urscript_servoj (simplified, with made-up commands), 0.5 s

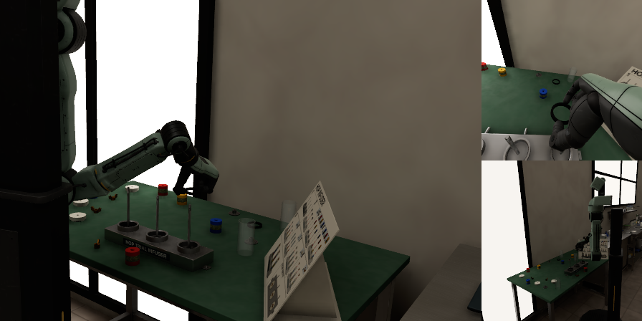R joints 73 -6 129 38 -97 -13, 337 -278 205, 26 31 -91, 79 -62 2, 29, tips 21 23 130, 22 89 132, 8 52 85, -13 49 75. Torso joints 766. Base. Camera -1078 -795 660, 94 25 -23, 27 -96 5
servoj([1.2710, -0.1100, 2.2516, 0.6717, -1.6909, -0.2253])
rq_move(192)
set_thumb([0.021, 0.023, 0.130])
set_index([0.022, 0.089, 0.132])
set_middle([0.008, 0.052, 0.085])
set_ring([-0.013, 0.049, 0.075])
set_torso([0.766])
set_base([0.000, 0.000, 0.0000])

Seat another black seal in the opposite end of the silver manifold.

servoj([1.4229, -0.1083, 2.2089, 0.7371, -1.7725, -0.3636])
rq_move(193)
set_thumb([0.022, 0.023, 0.130])
set_base([0.000, 0.000, 0.0002])
